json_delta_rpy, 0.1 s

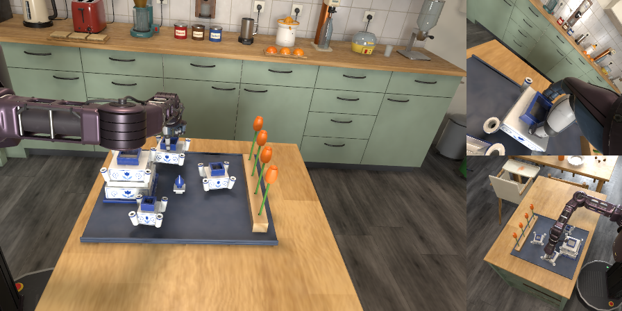R 520 8 959, 0 0 -100, 46 89 0, 45, tips 12 6 105, 20 63 106, 5 63 105, -8 34 50, -18 33 45. Base. Camera 294 -925 1534, 37 76 -54, 92 -38 9

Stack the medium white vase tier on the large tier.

{"arm": {"grip": 0.37, "ring": {"ring_x": 0.1, "ring_y": 0.9, "ring_z": -1.6}, "little": {"little_x": -0.3, "little_y": 1.0, "little_z": -0.6}}}
